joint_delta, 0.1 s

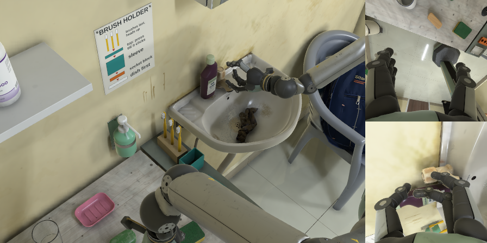R joints 71 63 -113 105 32 -50 -98, 683 -359 191, 94 -15 -30, -30 6 -95, 8, tips 0 -42 145, 23 18 146, 0 -16 121, -23 22 147. L joints -18 133 9 109 -62 33 -142, 460 446 338, 0 0 -100, 0 -100 0, 126, tips 0 76 145, 23 -74 147, 0 -74 147, -23 -74 147. Torso joints 859. Base. Camera 233 755 1259, 34 -57 -75, -85 -53 1

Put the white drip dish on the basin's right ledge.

R500500500500500500500501t500500500i500501500m500500501r500500500 B500500500
